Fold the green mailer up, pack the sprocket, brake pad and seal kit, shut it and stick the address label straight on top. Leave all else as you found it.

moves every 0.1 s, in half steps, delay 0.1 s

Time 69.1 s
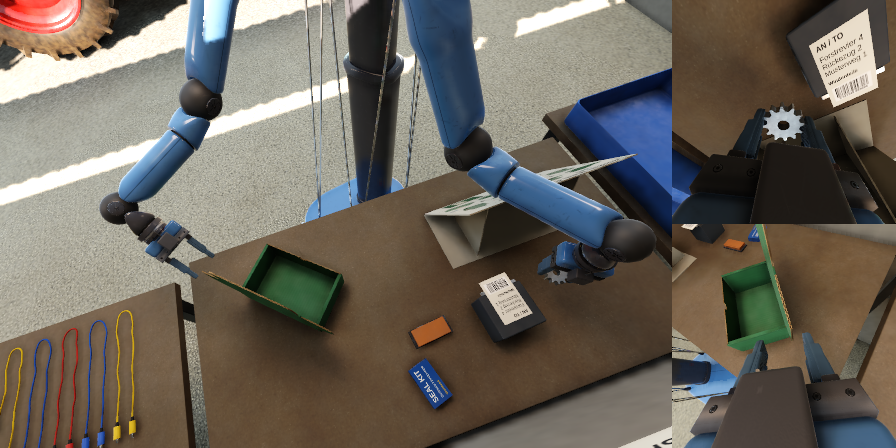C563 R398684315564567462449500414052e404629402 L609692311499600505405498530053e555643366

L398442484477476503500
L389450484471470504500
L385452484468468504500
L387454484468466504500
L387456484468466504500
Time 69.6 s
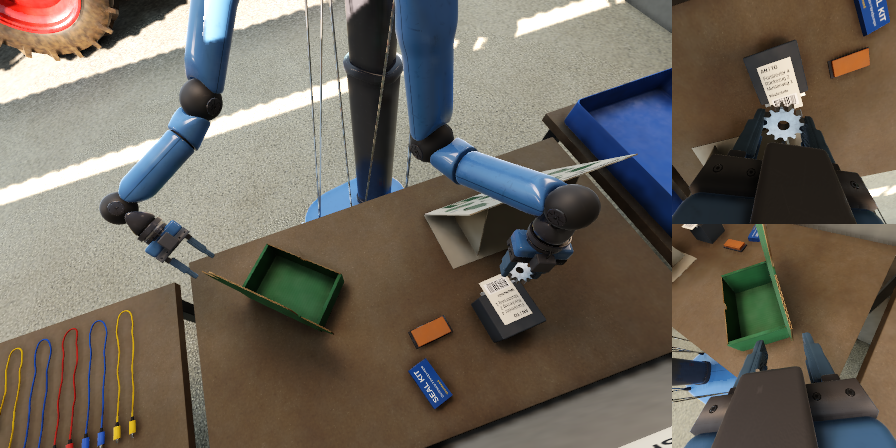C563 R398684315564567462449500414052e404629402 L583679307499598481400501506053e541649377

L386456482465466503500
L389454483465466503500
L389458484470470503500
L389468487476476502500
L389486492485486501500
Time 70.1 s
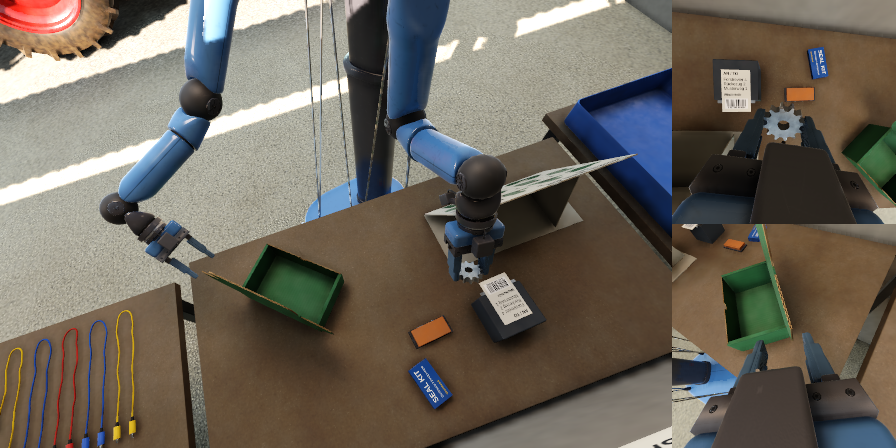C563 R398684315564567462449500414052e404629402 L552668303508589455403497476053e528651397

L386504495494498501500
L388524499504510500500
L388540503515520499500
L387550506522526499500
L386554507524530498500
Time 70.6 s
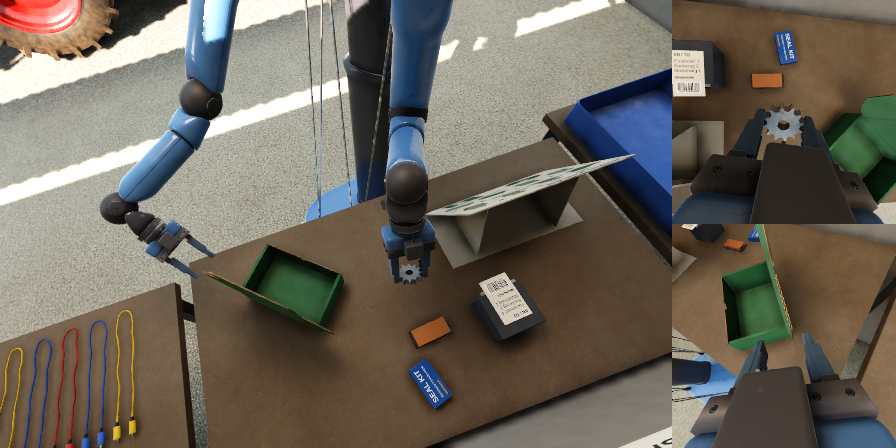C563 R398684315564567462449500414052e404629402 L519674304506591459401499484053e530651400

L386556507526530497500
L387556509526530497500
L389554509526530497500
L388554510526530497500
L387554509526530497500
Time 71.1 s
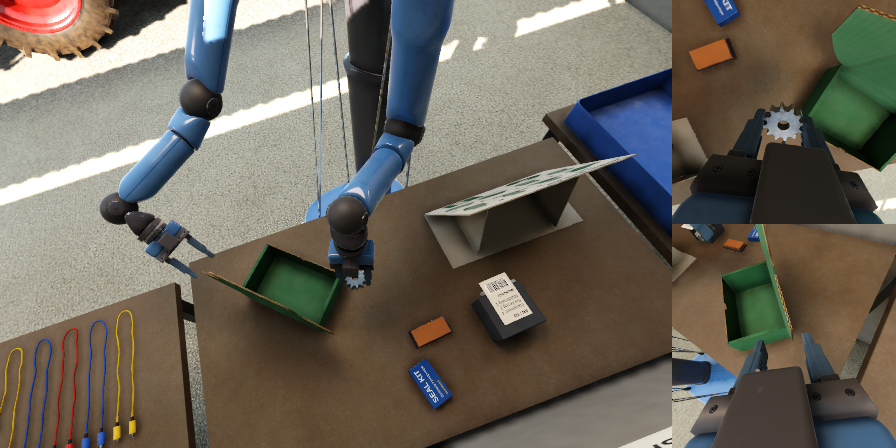C563 R398684315564567462449500414052e404629402 L488690306501598481401503512053e524651386

L388552508526530497500
L389552509526530497500
L389552509526530497500
L413538508520524499500
L459516504
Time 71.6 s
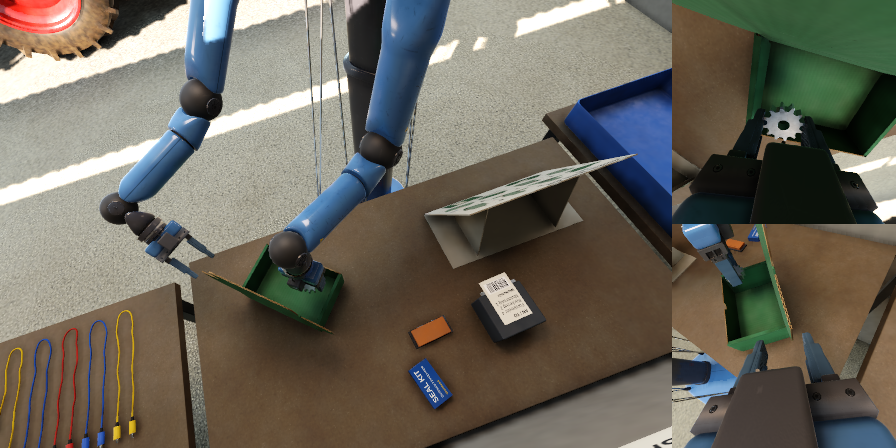C563 R398684315564567462448500414052e404629402 L460703309502600503407501538053e509646370

hold
L501498502501502502500
hold
hold
L499530498
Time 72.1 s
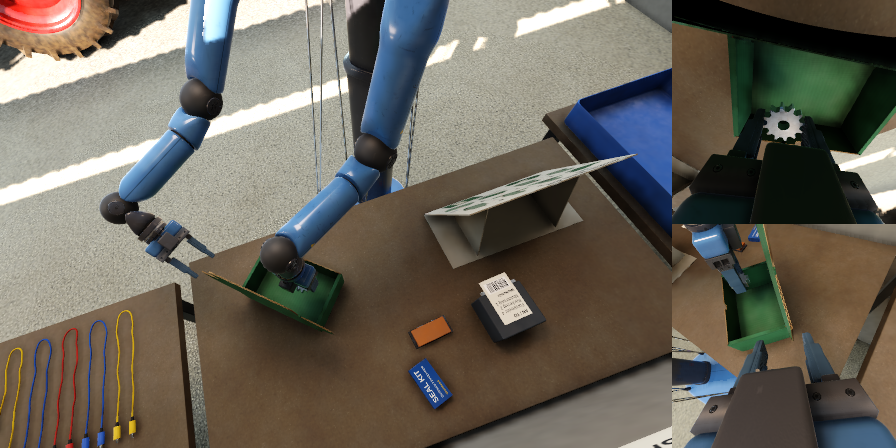C563 R398684315564567462449500414052e404629402 L459704309502600504408500539053e508645369

L500560500
L501568502
L500562500
L500556500
L501548502
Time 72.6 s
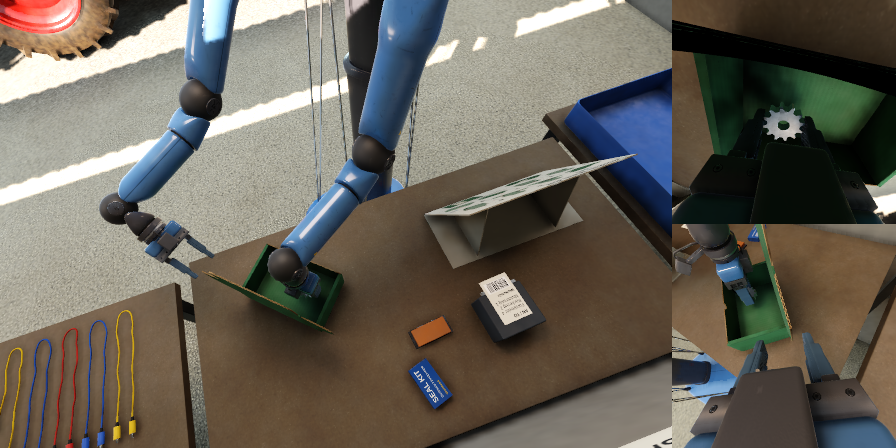C563 R398684315564567462449500414052e404629402 L459719309502600504408500539053e507645368

L501534502
L500522500
hold
L501500502
hold
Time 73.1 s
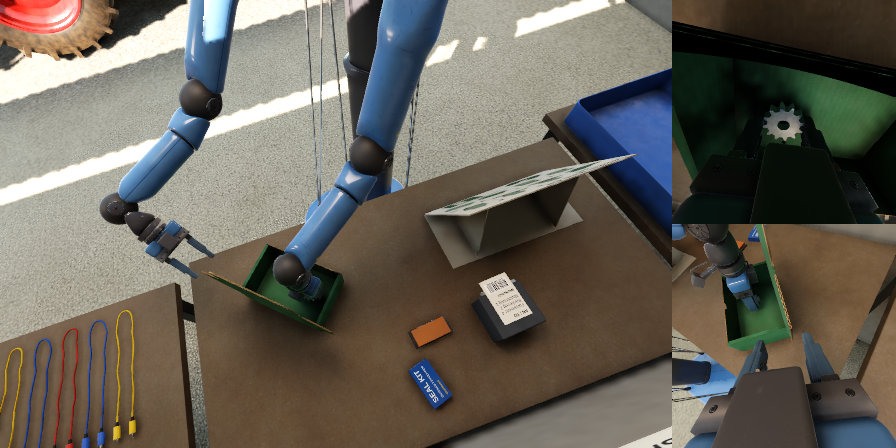C563 R398684315564567462449500414052e404629402 L459727309502600504408500539053e506644366

hold
L500500500500500500518
hold
hold
hold
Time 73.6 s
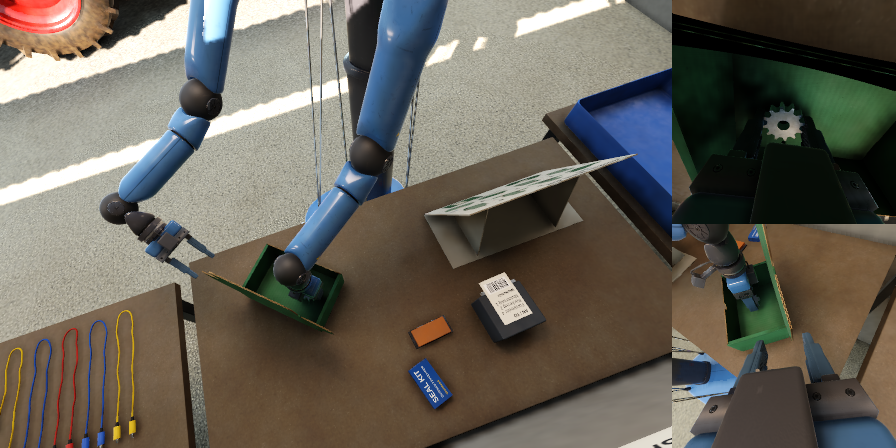C563 R398684315564567462449500414052e404629402 L459727309502600504408500539067e506644366

hold
hold
L500492500
L500462500
L500430500
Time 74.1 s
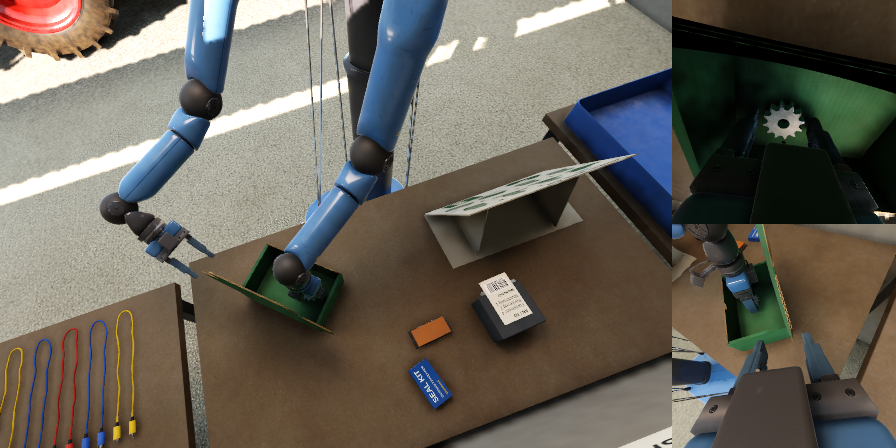C563 R398684315564567462449500414052e404629402 L459725309502600504408500539071e506644366

L504410500
L513408500497504499500
L544436488493512499500
L578472476488520502500
L601496468483524502500
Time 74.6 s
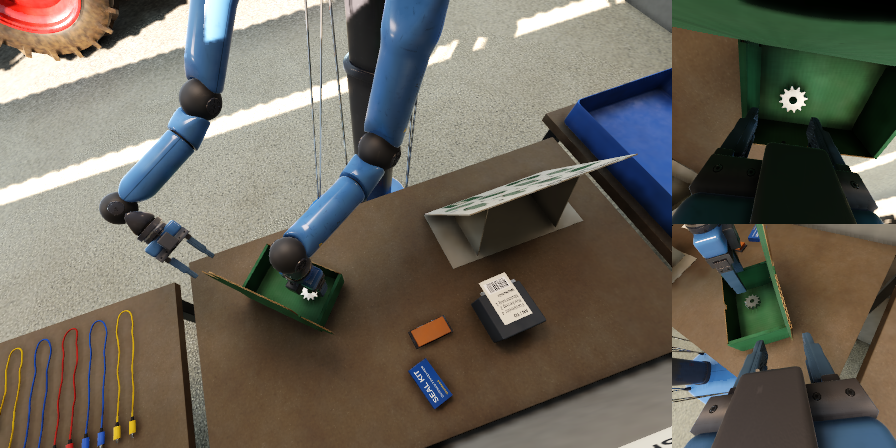C563 R398684315564566462449500414052e404629402 L465705307501600500411501545071e511646371

L611506466482528501500
L613510465482530501500
L611510466483530502500
L611510466488528502500
L610510468492528502500
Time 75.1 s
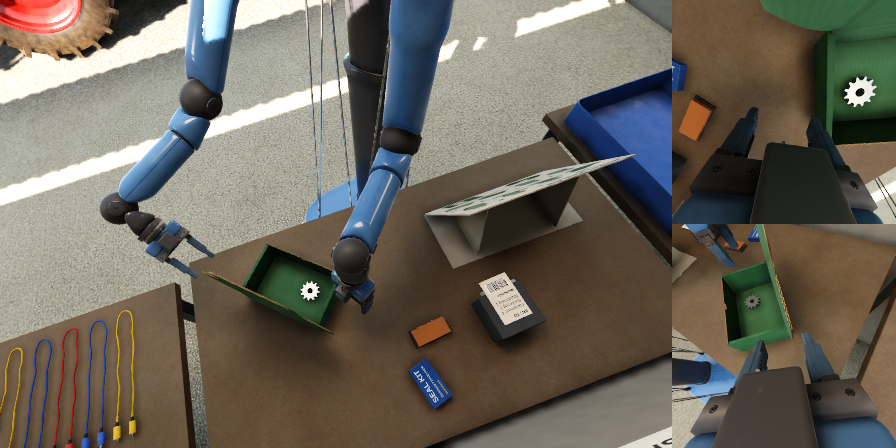C563 R398684315564567462449500414052e404629402 L495707297496599484426507567071e523650381

L610510468496528502500
L612510467503528501500
L612510467505528502500
L610510468508528502500
L610510468510528502500
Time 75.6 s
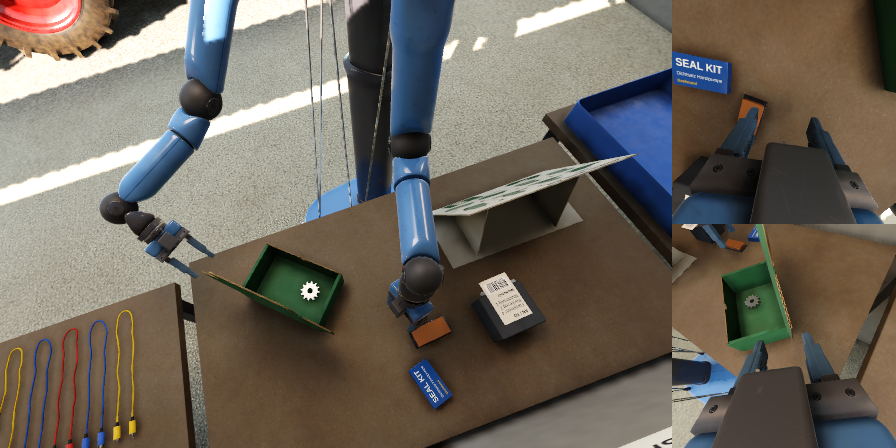C563 R398684315564567462449500414052e404629402 L526710288489599487446505584071e529650377

L603506472508526502500
L564502484504516500500
L522500495502506499500
hold
hold
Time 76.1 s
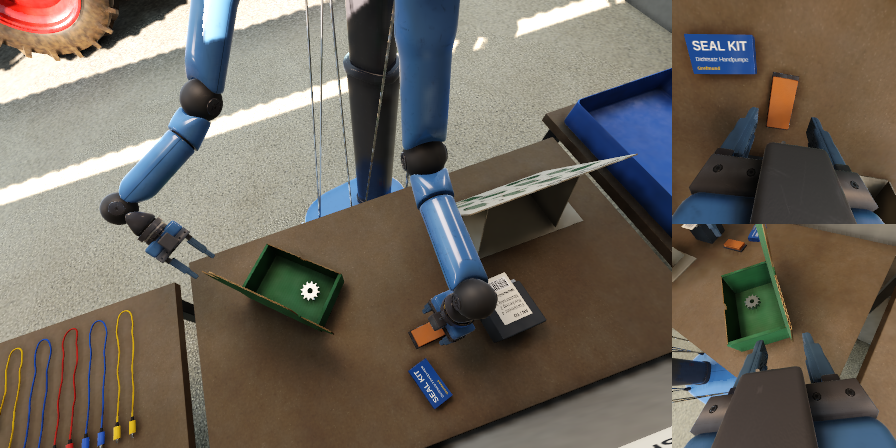C563 R398684315564567462449500414052e404629402 L543711283486599494460499591071e535646365

hold
hold
L498524496500500500497
L498546492
L496550493
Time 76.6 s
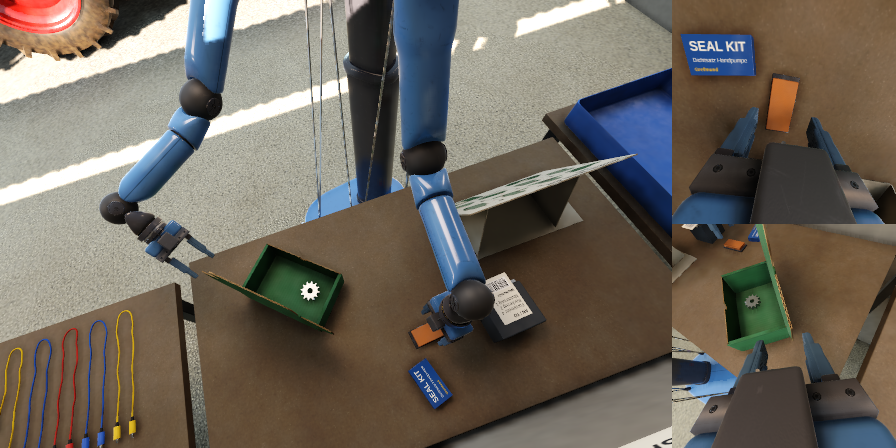C563 R398684315564567462449500414052e404629402 L543715283486599494460500591071e535646364

L497544495
L499534498
L500526500
L498522501
L498520501
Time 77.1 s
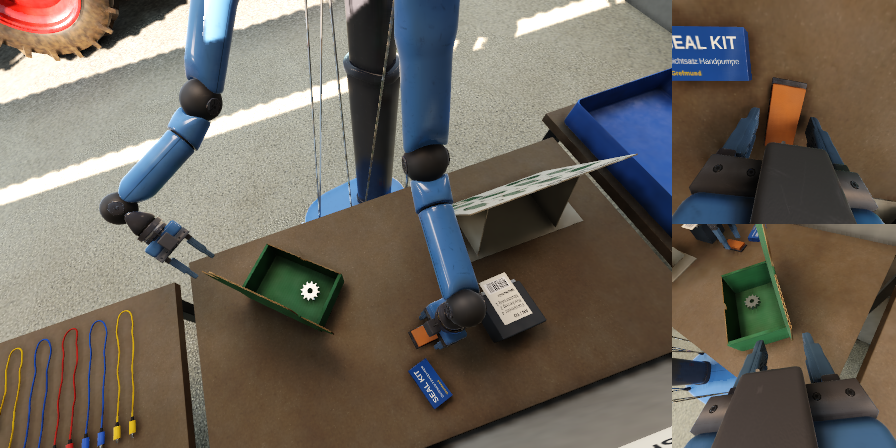C563 R398684315564567462449500414052e404629402 L542725282486599494460500591068e535644360

L500512500
hold
L500500500
hold
L500500500500500500460
L500498500500500500460
L500498500500500500460
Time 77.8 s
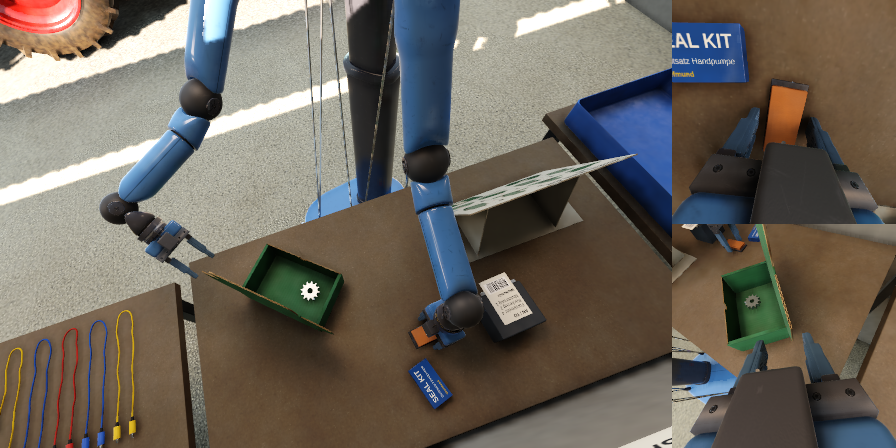C563 R398684315564567462449500414052e404629402 L542728282486599494460500591068e535644359

hold
hold
L500500500500500500460
L501500502500500500490
L500500500500500500490
L500494500500500500490
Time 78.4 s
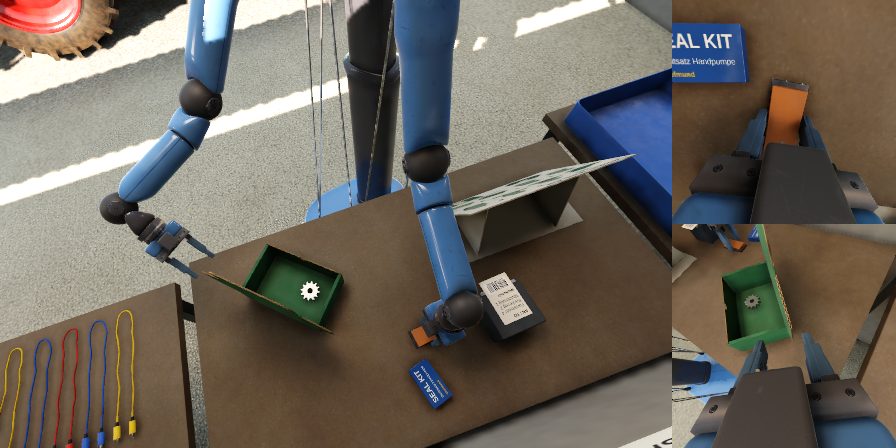C563 R398684315564567462449500414052e404629402 L542727282486599494460500591048e535644359

L500472500
L496444502
L475432513499494498500
L452432526499488498500
L429440538500482500500
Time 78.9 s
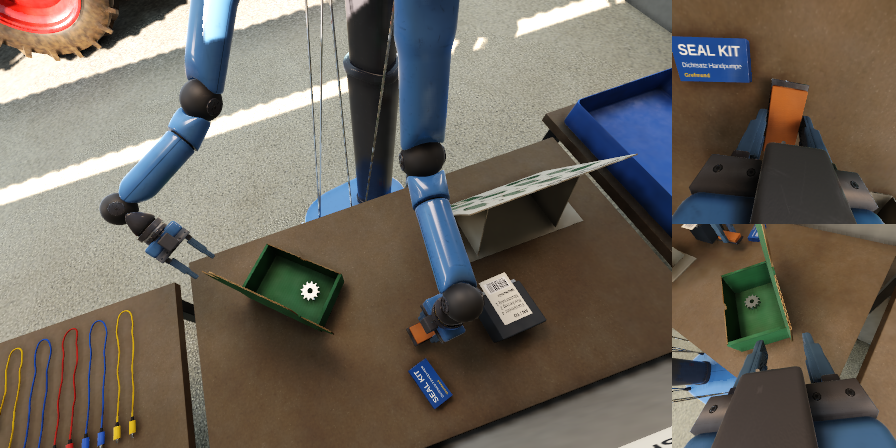C563 R398684314564567462449500414052e404629402 L539716283488599493457501590048e534646364

L415450545500478500500
L408456549499476498500
L407454547499476498500
L409454546500476500500
L410454548500476500500
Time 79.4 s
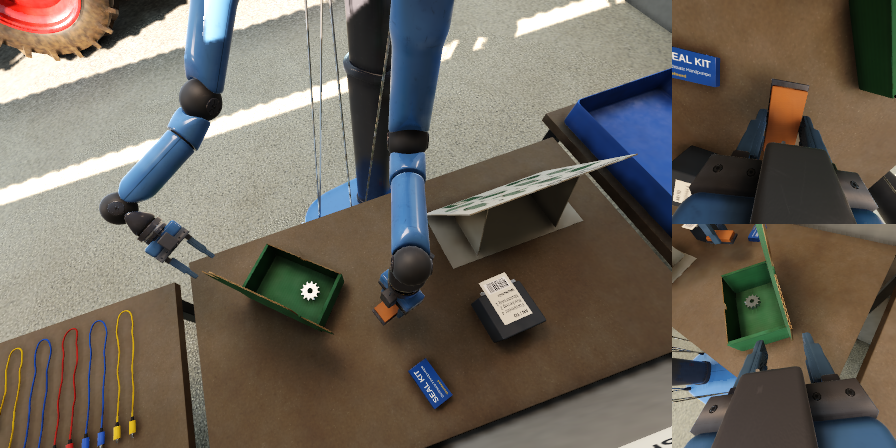C563 R398684315564567462449500414052e404629402 L515703296491599490439502579048e528650380

L410456548500476500500
L409458546500476500500
L405466542502476499500
L403476536500478500500
L401490526499480503500
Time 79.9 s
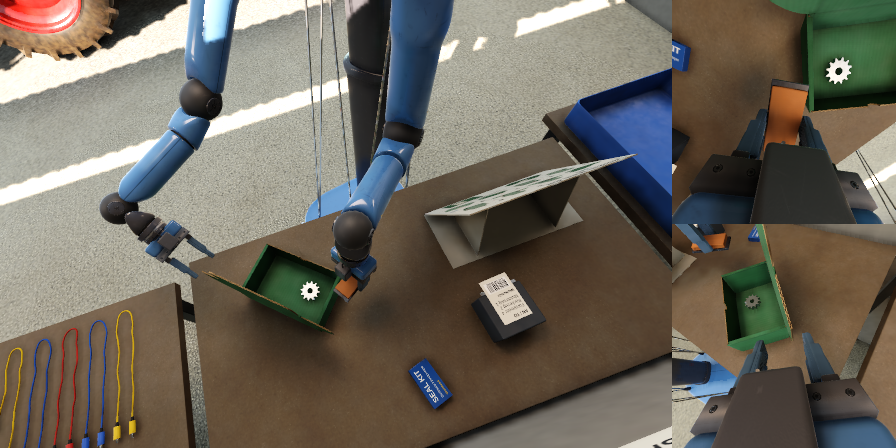C563 R398684315564567462449500414052e404629402 L488692310495599488421504561048e525651387

L396504522501482502500
L395516515501484502500
L391526508500484504500
L390532507498484505500
L390532507498486505500
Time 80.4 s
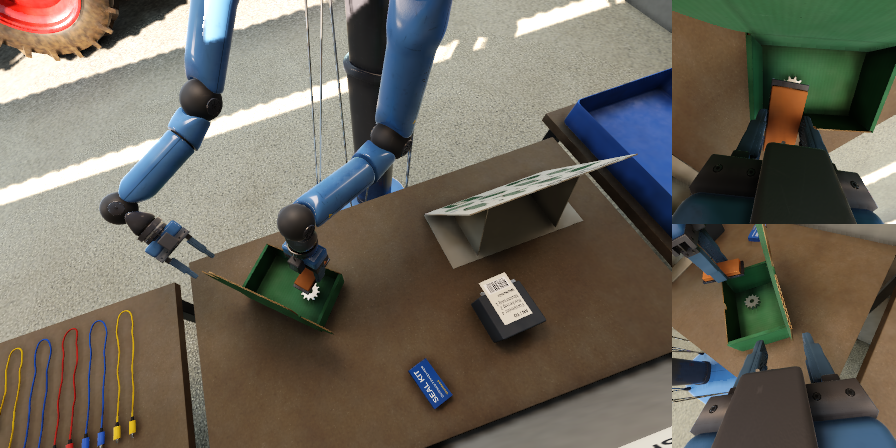C563 R398684315564567462449500414052e404629402 L462696314495599488413502549048e518650382

L390532507500486504500
L398530505499486503500
L436518503499492503500
L478504501
hold
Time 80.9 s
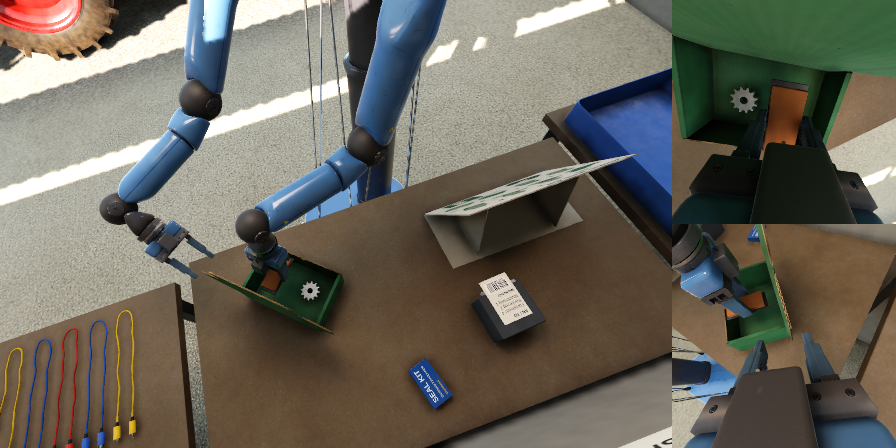C563 R397684315564567462449500414052e404629402 L439704316495599486408500539048e504646374

hold
hold
hold
L500530500
L500558500
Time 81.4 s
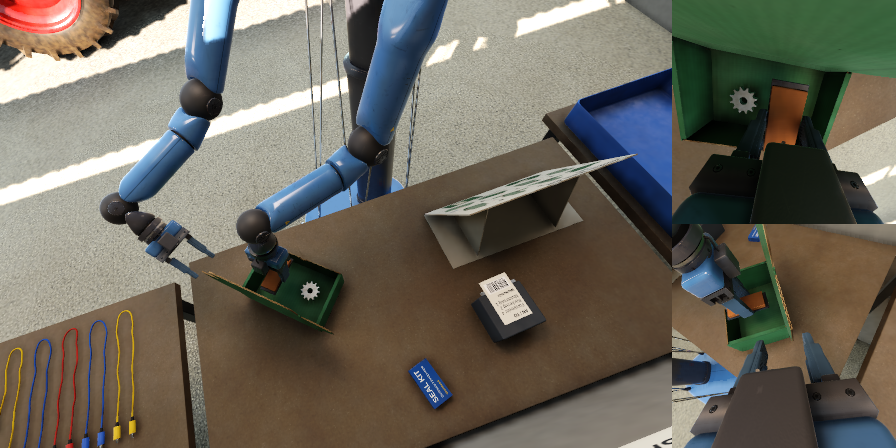C563 R398684315564567462449500414052e404629402 L439704315494599486408500540048e504646374

L500566500
L500562500
L501556502
L500546500
L500532500
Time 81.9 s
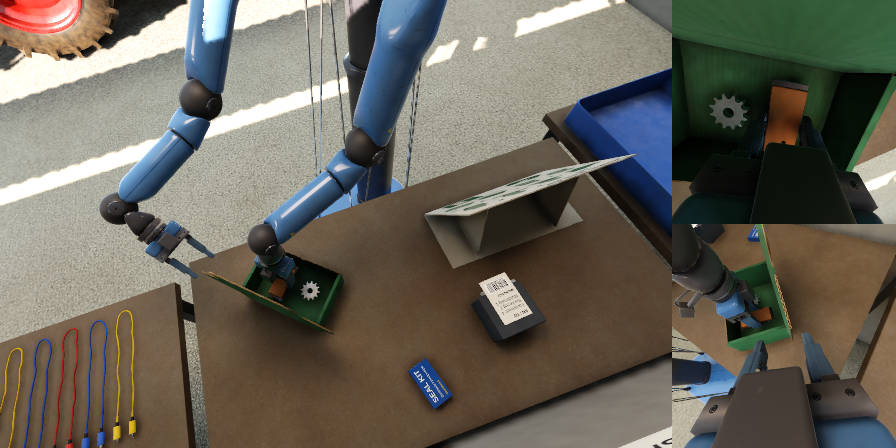C563 R398684315564567462449500414052e404629402 L439722315494599487408500540048e503645373

L501520502
L501508502
hold
hold
L500500500500500500531
hold
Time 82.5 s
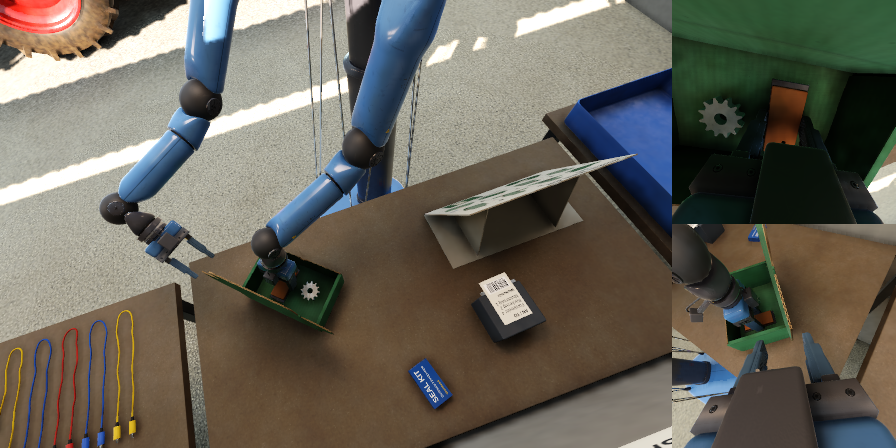C563 R398684315564567462449500414052e404629402 L439726315494599486408500540048e501644372

hold
hold
hold
hold
hold
